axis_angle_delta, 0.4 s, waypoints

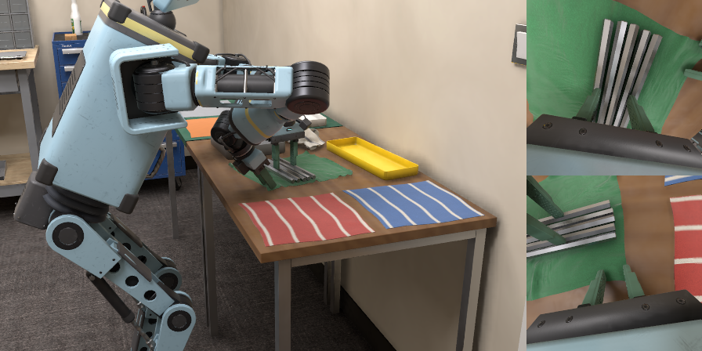R 371 -104 797, 55 13 -82, 22 -97 0, 32. L 460 6 807, 1 -1 -100, -98 -22 0, 48. Base. Camera -106 -1612 1381, 28 90 -34, 95 -30 -1

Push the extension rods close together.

right position: 0.0 0.0 -0.2; rotation: -0.24 0.92 -0.30 0.1; gripper: 2.7
left position: 0.0 0.0 -0.3; gripper: 5.2
base: 0.0 0.0 0.0
